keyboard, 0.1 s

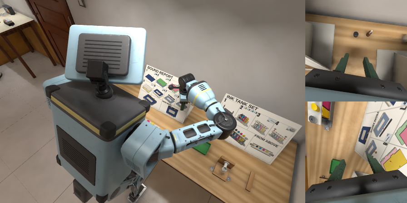R 186 831 657, 1 100 0, 8 0 100, 66. L -130 955 1053, 27 92 27, 73 -1 -68, 44. Base. Camera 1037, 0 77 63, 100 1 0

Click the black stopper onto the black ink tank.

L> d12 f5 w18 i1 q2 l1
